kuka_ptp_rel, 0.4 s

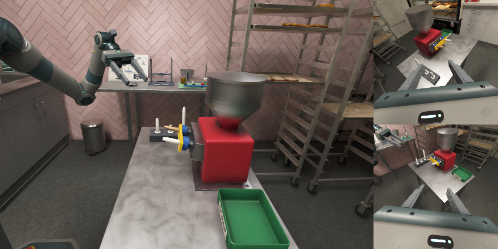R joints 66 108 -59 142 -58 38 -15, 402 -318 327, 50 64 -58, 70 -69 -16, 73. L joints 16 44 21 135 -97 91 -7, 510 315 269, 60 -57 -56, -70 -71 -3, 84. Torso joints 781. Base. Camera 662 -536 440, 7 91 -40, 100 -6 4

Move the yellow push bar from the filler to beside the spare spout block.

R: PTP_REL {A1 -6.17, A2 -6.86, A3 -3.87, A4 -2.29, A5 6.66, A6 -11.41, A7 17.64}
R: GRIP(61.9)
L: PTP_REL {A1 3.79, A2 -6.45, A3 -15.49, A4 -2.20, A5 -15.50, A6 -8.53, A7 -22.92}
L: GRIP(55.9)
